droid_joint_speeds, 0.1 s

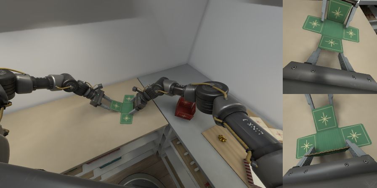R joints 77 -3 -107 56 -34 22 -120, 566 145 817, -8 66 -74, 99 12 0, 99. L joints 88 52 -122 87 -25 29 -128, 548 294 835, 8 -66 -74, -99 -13 1, 58. Torso joints 726. Base. Camera 128 12 1422, 68 10 -73, 14 -99 0

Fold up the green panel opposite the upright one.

[0.00, 0.00, 0.00, -0.01, 0.00, 0.00, 0.00, 0.10, 0.08, -0.11, 0.12, 0.20, -0.08, -0.20, 0.23, 0.48, 0.000, 0.000, 0.000, 0.00]
